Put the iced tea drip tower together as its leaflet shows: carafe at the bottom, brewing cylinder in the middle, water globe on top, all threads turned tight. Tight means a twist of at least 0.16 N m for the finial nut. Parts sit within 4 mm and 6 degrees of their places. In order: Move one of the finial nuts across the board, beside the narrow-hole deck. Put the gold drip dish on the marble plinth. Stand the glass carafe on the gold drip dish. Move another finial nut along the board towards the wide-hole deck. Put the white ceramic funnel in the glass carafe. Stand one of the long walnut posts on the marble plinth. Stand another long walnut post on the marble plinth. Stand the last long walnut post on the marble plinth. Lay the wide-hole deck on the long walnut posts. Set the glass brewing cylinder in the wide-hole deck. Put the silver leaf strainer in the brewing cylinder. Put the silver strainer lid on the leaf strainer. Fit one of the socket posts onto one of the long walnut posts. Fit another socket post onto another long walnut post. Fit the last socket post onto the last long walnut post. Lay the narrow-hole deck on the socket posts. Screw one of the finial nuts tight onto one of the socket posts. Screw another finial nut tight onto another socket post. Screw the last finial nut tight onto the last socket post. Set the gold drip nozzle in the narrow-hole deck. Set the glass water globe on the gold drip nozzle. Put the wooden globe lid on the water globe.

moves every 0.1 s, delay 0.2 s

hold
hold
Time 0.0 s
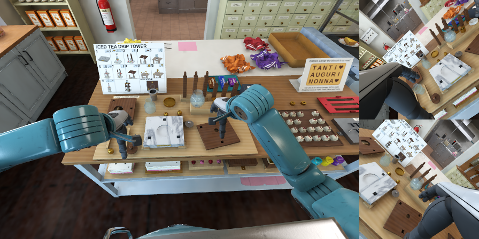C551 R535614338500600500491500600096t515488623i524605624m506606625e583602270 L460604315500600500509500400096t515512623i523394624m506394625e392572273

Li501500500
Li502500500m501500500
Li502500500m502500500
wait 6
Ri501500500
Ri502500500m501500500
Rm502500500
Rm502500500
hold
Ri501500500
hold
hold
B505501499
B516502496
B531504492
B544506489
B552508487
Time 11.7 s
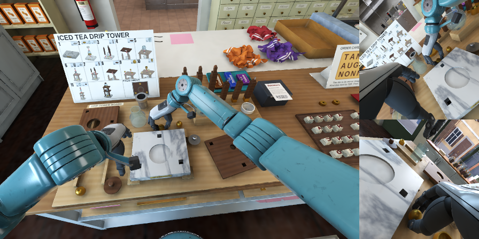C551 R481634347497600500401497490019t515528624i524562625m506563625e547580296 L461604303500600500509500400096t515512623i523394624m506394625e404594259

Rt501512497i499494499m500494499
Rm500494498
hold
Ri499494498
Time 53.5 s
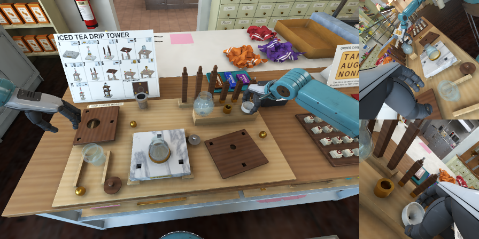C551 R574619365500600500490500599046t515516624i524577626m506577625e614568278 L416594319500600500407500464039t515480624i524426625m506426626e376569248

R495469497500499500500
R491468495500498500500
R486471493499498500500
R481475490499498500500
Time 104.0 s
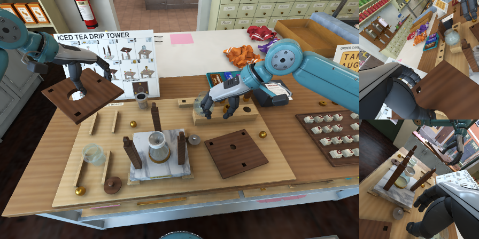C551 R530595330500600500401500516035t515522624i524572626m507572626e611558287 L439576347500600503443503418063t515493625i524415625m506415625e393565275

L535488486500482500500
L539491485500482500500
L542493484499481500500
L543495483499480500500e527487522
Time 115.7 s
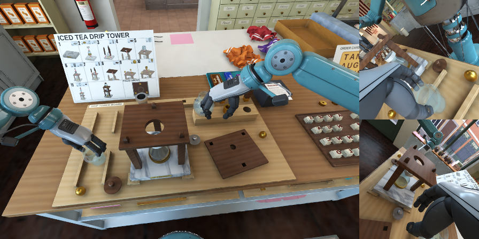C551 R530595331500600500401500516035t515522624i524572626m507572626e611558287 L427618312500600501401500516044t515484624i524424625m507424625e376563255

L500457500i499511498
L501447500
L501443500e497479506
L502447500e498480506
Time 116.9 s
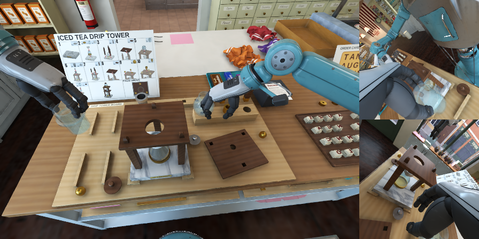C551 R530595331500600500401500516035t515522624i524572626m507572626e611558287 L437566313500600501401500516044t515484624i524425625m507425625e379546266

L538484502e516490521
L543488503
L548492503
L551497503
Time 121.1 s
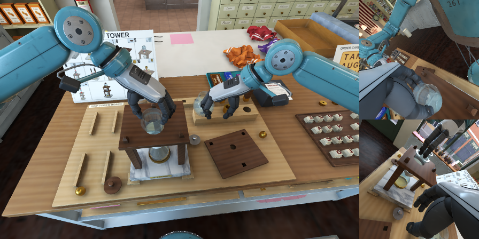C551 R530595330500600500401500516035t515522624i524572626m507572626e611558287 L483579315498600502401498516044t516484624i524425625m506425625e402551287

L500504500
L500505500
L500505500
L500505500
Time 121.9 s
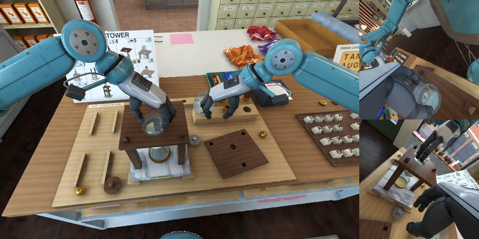C551 R530595330500600500401500516035t515522624i524572626m507572626e611558287 L483583315498600502401498516044t516484624i524425625m506425625e402553286

L500502500
L500503500
hold
L500500500
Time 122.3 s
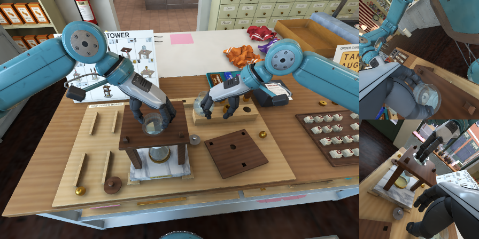C551 R530595331500600500401500516035t515522624i524572626m507572626e611558287 L483584315499600502401498516044t516485624i524426625m506425625e402553286

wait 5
Lt500483497i499508499m500508498
Lt500494499i499503499m500503499
Lt500501500i500499500m500499500
Lt500501500i500499500
Lt500501500i500498500m500498500
Lt500502500i500498500m500498500
Lt500504500i500494500m500494500
Lt500507500i500491500m500491500
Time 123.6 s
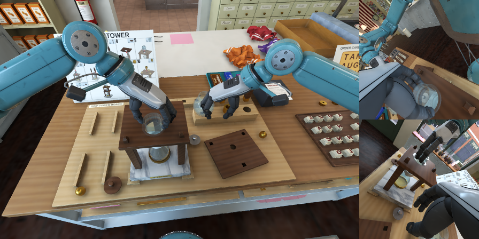C551 R530595330500600500401500516035t515522624i524572626m507572626e611558287 L483584315498600502401498516051t516488624i524422625m506422625e402553286

Lt499504500i500493500m500493500
hold
hold
hold
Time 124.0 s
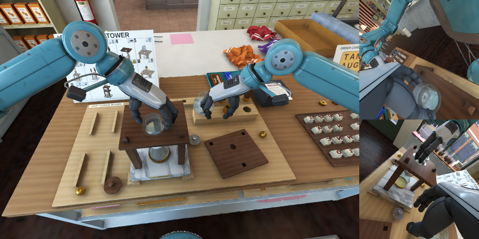C551 R530595330500600500401500516035t515522624i524572626m507572626e611558287 L483584315498600502401498516063t515493624i524415625m506414625e402553286

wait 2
L500499500
L500493500
L500486500
L500480501500498500500
L499476504500496500500t500501500i500498500m500498500
L496479511500494500500t500503500i500496500m500496500
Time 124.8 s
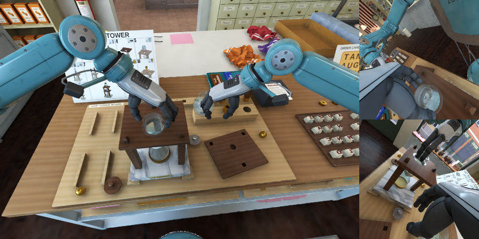C551 R530595330500600500401500516035t515522624i524572626m507572626e611558287 L483580315498600502401498516063t515493624i524415625m506414625e402551287

L493485518500492500500
L489493527500489500500
L486500534500486500500
L483507542500482500500
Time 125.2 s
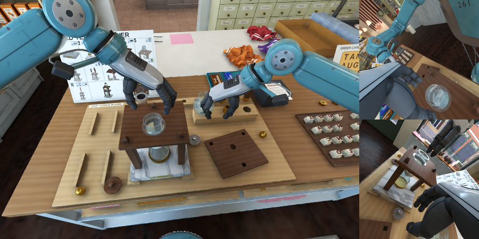C551 R530595330500600500401500516035t515522624i524572626m507572626e611558287 L481572321498600502400498505069t515495624i524411625m506411625e403547288

L481512549500478500500e501498501
L480517553500474500500
L479519555501471500500
L480520551501472500500
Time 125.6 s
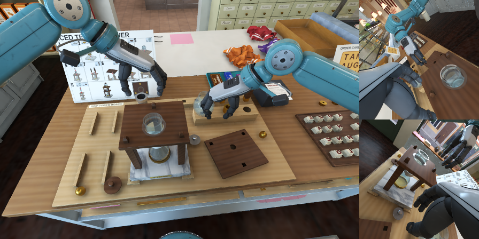C551 R530595330500600500401500516035t515522624i524572626m507572626e611558287 L474575340498600500403498477070t515495624i524411625m506411625e403546288

L482520546501474499500
L485522541501476499500
L486525538501478500500
L488526532501480501500
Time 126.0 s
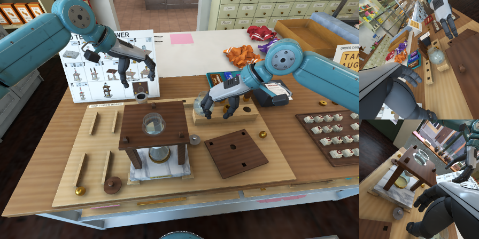C551 R530594330500600500401500516035t515522624i524572626m507572626e611558287 L466584361499600499420499441070t515495624i524411625m506411625e408549290

L490528527501482500500
L491531523501483500500e512507503
L493535520501484500500
L495538515501485500500
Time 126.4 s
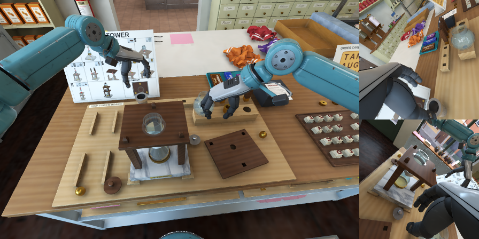C551 R530594330500600500401500516035t515522624i524572626m507572626e611558287 L460597375499600499442499418070t515495624i524411625m506411625e414552293

L497540509501487500500
L499533505501491500500
L500523502
L501512500
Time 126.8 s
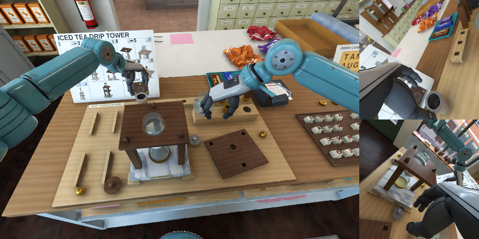C551 R530595330500600500401500516035t515522624i524572626m507572626e611558287 L458611380500600499457499410070t515495624i524411625m506411625e419558293

L501505500
hold
hold
L500503499
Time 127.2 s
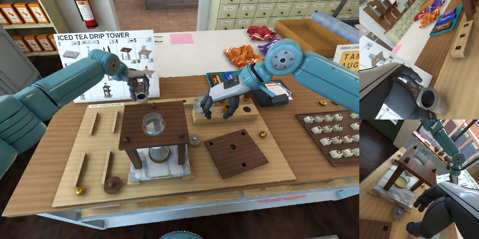C551 R530595330500600500401500516035t515522624i524572626m507572626e611558287 L458615380500600500459500409070t515495624i524411625m506411625e420559293

L500506499
L500509500
L500509500
L500508500
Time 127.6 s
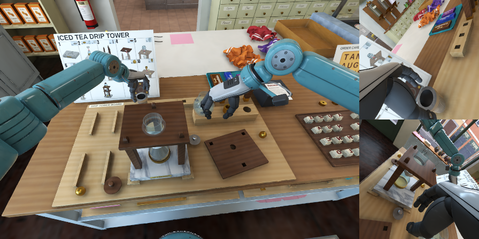C551 R530595330500600500401500516035t515522624i524572626m507572626e611558287 L458618380500600500459500409070t515495624i524411625m506411625e421560293

L500507500t500497500i500504500m500503500
L500505500t500492500i500509500m500508500
Lt500488500i500513500m500512500
Lt500489500i500511500m500512500
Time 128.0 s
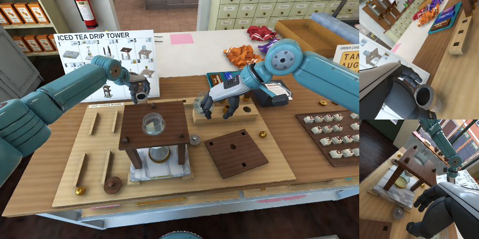C551 R530595330500600500401500516035t515522624i524572626m507572626e611558287 L458621380500600500459500409066t515494624i524413625m506412625e422562292

Lt500496500i500505500m500505500
Lt500501500i499500500m500499500
Lt501493499i499503500m500502499
Lt501484498i499507499m500506498
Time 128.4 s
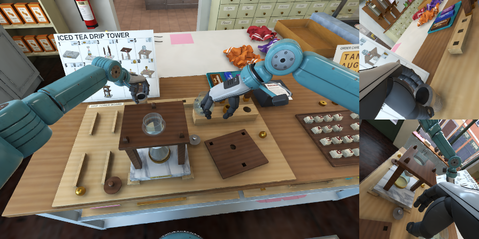C551 R530595330500600500401500516035t515522624i524572626m507572626e611558287 L458621380500600500459500409049t515487625i524423625m506422625e422562292

Lt501480497i499510499m500509498
L500499500t501482497m500509498
L500492500t501480496i499512498m500511498
L500483500
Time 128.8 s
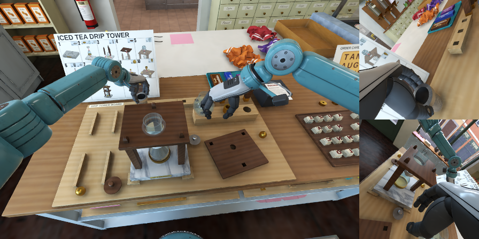C551 R530595330500600500401500516035t515522624i524572626m507572626e611558287 L458621380500600500459500409047t515484624i524423625m506423625e422562292

L500470500500502500500
L500458500500504500500
L500447500500505500500e491473504
L500444499499506500500e494470504
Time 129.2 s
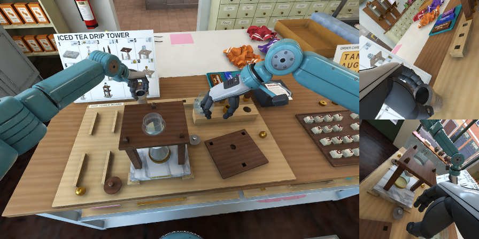C551 R530595330500600500401500516035t515522624i524572626m507572626e611558287 L458609380500600500456500410046t515484624i524424625m507423625e419557293

L501448497499507500500
L502455495500506500500
L503458493500506500500
L504460489500506500500
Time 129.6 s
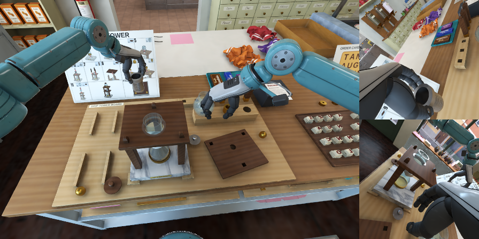C551 R530595331500600500401500516035t515522624i524572626m507572626e611558287 L459589379500600500449500414046t515484624i524424625m507423625e416546294

L506463485500506500500
L507467482499505500500
L509471478499505500500
L510473474500506500500e486488494
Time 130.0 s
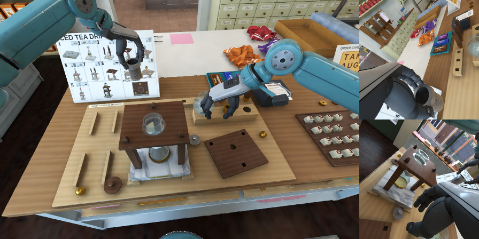C551 R530595331500600500401500516035t515522624i524572626m507572626e611558287 L461573374499600500442500419046t515484624i524424625m507423625e413540293

L511477469500506500500e484489493
L512480466499506500500
L514484463499507500500
L516486460499507500500
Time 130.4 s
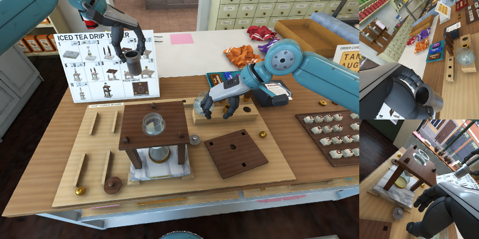C551 R530595331500600500401500516035t515522624i524572626m507572626e611558287 L465562362499600500435500424046t515484624i524424625m507423625e406536290

L519488453499507500500
L521489448500508499500
L521492447499508499500e489496493
L520496449499507500500
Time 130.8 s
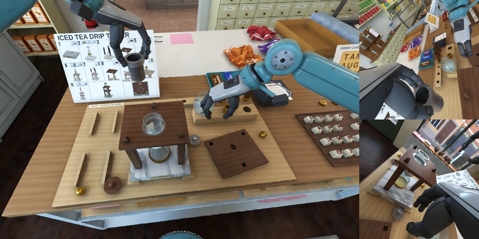C551 R530595330500600500401500516035t515522624i524572626m507572626e611558287 L472556343499600500428499431046t515484624i524424625m507423625e401535287

L517501455499506500500
L515505462499505500500
L511511472499504500500
L508517481
